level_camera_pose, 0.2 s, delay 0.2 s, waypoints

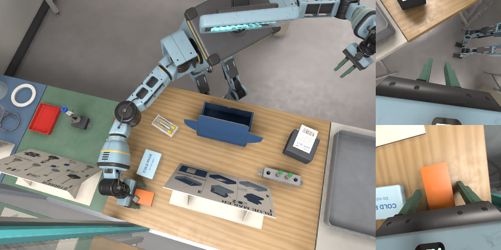R -314 1320 125, 36 93 -9, -24 0 -97, 88. L 596 1160 644, -41 88 -23, -50 0 87, 30. Base. Camera 1337, -7 94 33, 100 7 0
R421830281536593491476500403088 L649790411459588477450500587030 B500500500

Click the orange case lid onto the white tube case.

R421830281536593491476500403042
